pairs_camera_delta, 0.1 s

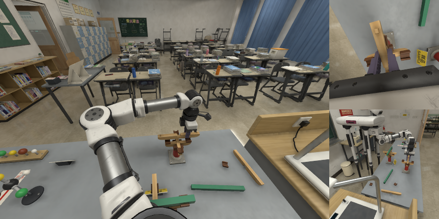R 121 135 601, 0 81 59, 10 59 -80, 17. Base. Camera 682, 0 -81 -59

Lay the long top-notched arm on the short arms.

position x=+0 y=+15 z=+11 rotation rx=+0.0 ry=+0.0 rz=+0.0 grip=-17
